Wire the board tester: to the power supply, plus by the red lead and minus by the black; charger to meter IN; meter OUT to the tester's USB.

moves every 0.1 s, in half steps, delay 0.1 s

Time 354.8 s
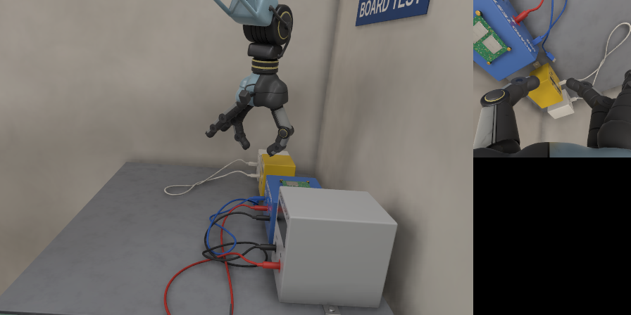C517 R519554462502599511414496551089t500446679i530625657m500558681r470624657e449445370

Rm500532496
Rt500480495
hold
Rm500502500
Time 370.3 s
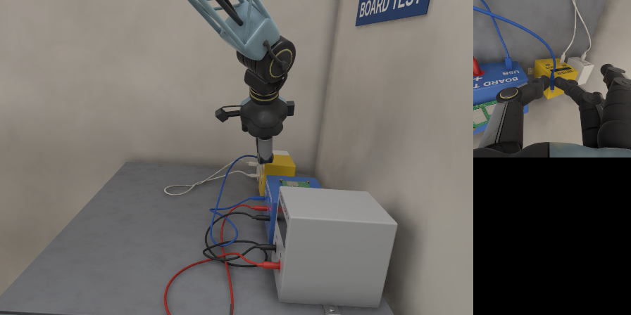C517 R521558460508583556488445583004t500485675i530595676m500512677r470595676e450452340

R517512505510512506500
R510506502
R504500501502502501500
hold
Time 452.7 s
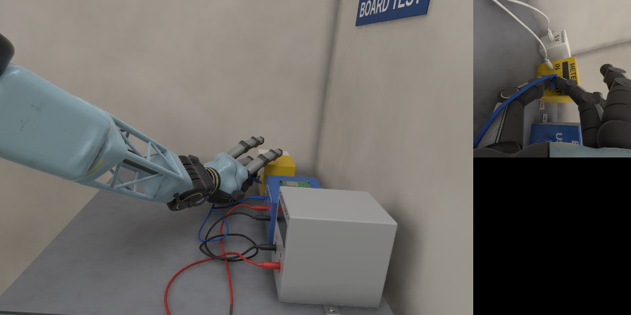C517 R515578470552522583540409499003t500486675i530594676m500512678r470595676e441506320

R504500500e505490504
Re506486507
hold
hold
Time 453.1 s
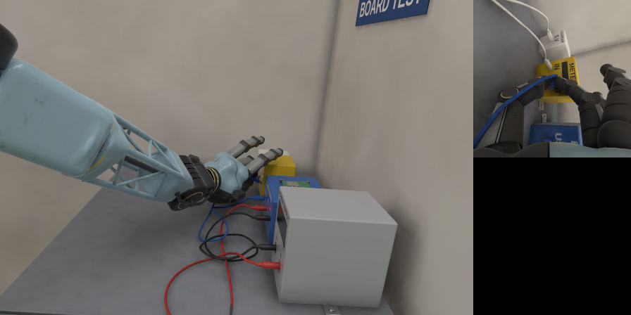C517 R515578470552522583541409499002t500486675i530594676m500512678r470595676e441504320

hold
R501498503498508499500
R500500500494514500500
R499500502490518498500
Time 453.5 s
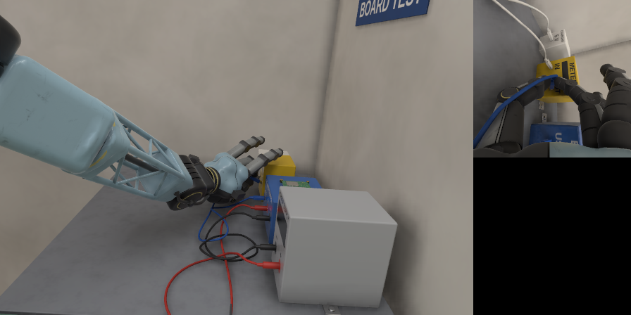C517 R515578470555523581540409498002t500486675i530594676m500512678r470595676e444499323

R500500500490522498500
R499502502490526498500
R499502502489526496500
R499500504487528495500
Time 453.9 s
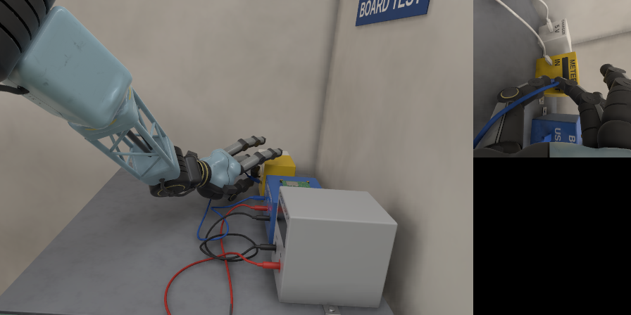C517 R515578470567527569539408498003t500486675i530594676m500512678r470595676e448489334

R499500504486530497500
R499502502490520498500
hold
hold
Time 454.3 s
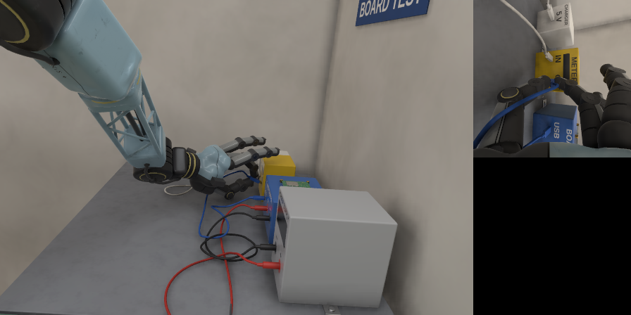C517 R515578470577530556537407499003t500486675i530594676m500512678r470595676e450484342

R502500501
hold
hold
R502500501500504500500
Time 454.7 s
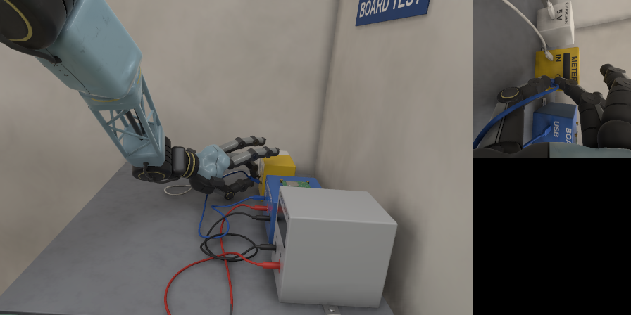C517 R515578470577530556537407499002t500486675i530594676m500512678r470595676e450484342

R501500503500506500500
R500502504501508498500
R500502504501510496500
R502502505501510496500
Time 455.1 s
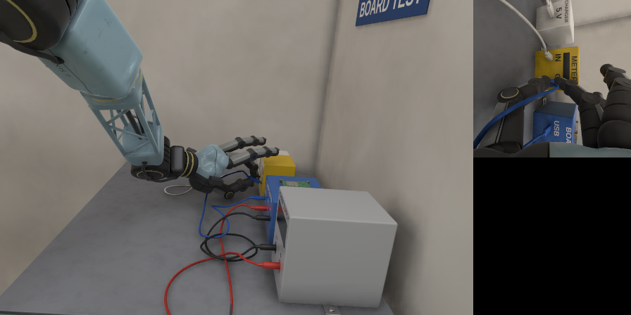C517 R514578471580529552536407498002t500486675i530594676m500512678r470595676e450486345

R502502505500512494500
R500502504500512494500e496526520
R500504504502510494500
R502502501501506496500
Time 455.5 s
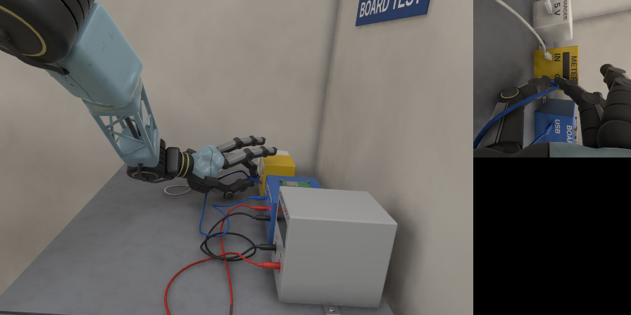C517 R514579471585526546532405495002t500486675i530594676m500512678r470595676e450490349

hold
hold
R502502501498500499500t500514494m500478489
Rt500515493m500476488
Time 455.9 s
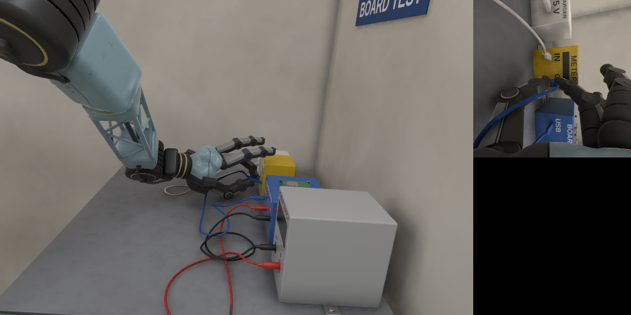C517 R514579471586525544530405494002t500486675i530594676m500512678r470595676e449490350

R504502501497498501500
R504502501496498500500
hold
R506502502
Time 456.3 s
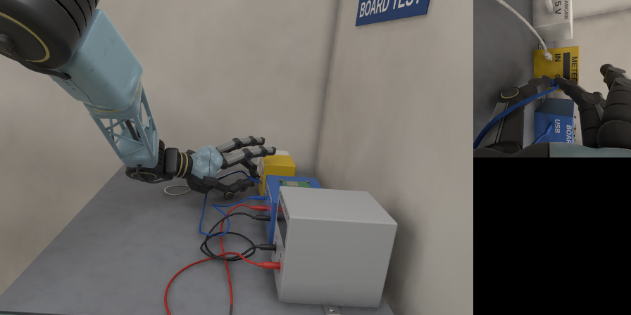C517 R514579472586526545530405497002t500487675i530594676m500512678r470595676e450489350

R504500501499500502500
R504502500
R504502500
hold
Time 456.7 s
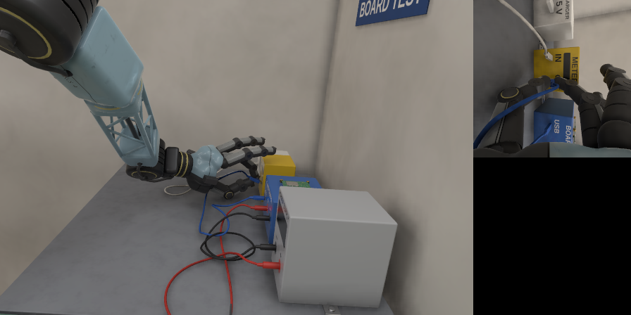C517 R515579472586526544531405497002t500487675i530594676m500512678r470595676e450489350

hold
Rt500515493m500475487r500499500
R504504500501500503500t500516493
R506504500500500504500m500474487
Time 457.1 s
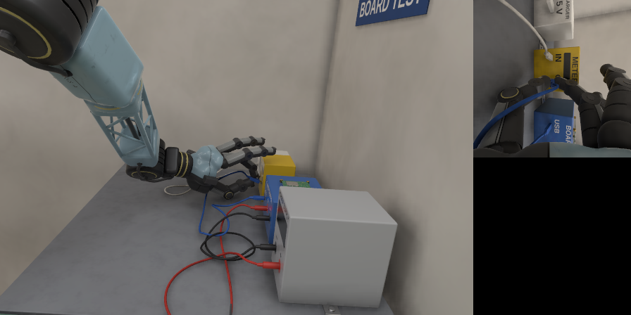C517 R515579472585527544531405497002t500487675i530594676m500512678r470594676e450489350

R506506500
R506506500500500504500
R506506500500500506500
R507506499
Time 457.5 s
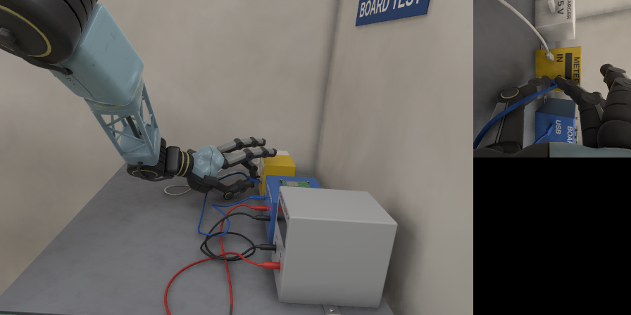C517 R515579472585529545534406497002t500486675i530594676m500512677r470594676e450488350

R506508500500500504500
hold
hold
R507506499499500502500
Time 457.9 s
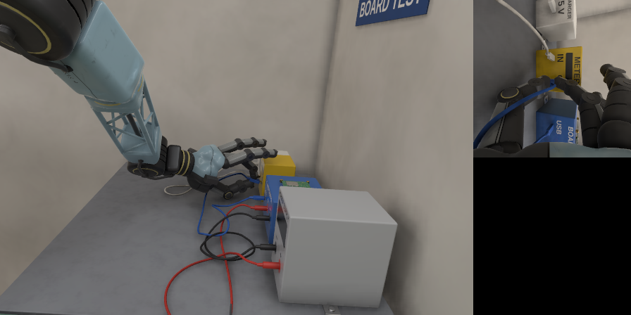C517 R515580472584530545535406497002t500486675i530594676m500512677r470594676e450487350

hold
hold
hold
R509508499500500504500t500518492m500472486
R509508499500500506500
